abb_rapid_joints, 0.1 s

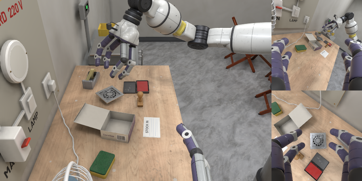R joints 75 12 -47 79 67 -92 85, 876 19 192, 29 46 -84, 86 -51 1, 102, tips 29 -66 235, 29 61 235, -29 62 235, -29 -62 235. L joints -27 45 53 135 112 -57 82, 516 501 236, 73 -66 -16, -56 -72 42, 202, tips 29 117 235, 29 -117 234, -29 -117 234, -29 117 234. Torso joints 588. Camera 438 858 749, 27 -76 -59, -94 -34 0
T_ROB_R: MoveAbsJ [75.2,11.9,-46.5,78.9,66.5,-91.6,84.5], vmax, fine, tool0;
T_ROB_R: g_MoveTo 101.6;
T_ROB_R: Set_thumb [29.5,-65.8,234.5];
T_ROB_R: Set_index [29.5,61.4,234.7];
T_ROB_R: Set_middle [-29.5,61.8,234.7];
T_ROB_R: Set_ring [-29.5,-61.8,234.8];
T_ROB_L: MoveAbsJ [-26.9,45.0,53.0,134.8,111.6,-56.8,82.4], vmax, fine, tool0;
T_ROB_L: g_MoveTo 201.7;
T_ROB_L: Set_thumb [29.5,116.9,234.5];
T_ROB_L: Set_index [29.5,-116.9,234.5];
T_ROB_L: Set_middle [-29.5,-116.9,234.5];
T_ROB_L: Set_ring [-29.5,116.9,234.5];
Set_torso [587.8];

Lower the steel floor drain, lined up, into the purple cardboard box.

T_ROB_R: MoveAbsJ [76.7,8.5,-50.8,71.1,65.9,-92.4,81.8], vmax, fine, tool0;
T_ROB_R: g_MoveTo 92.6;
T_ROB_R: Set_thumb [29.5,-60.8,234.5];
T_ROB_R: Set_index [29.5,60.4,234.7];
T_ROB_R: Set_middle [-29.5,60.8,234.8];
T_ROB_R: Set_ring [-29.5,-60.8,234.8];
T_ROB_L: MoveAbsJ [-26.9,44.9,53.0,134.8,111.6,-56.8,82.2], vmax, fine, tool0;
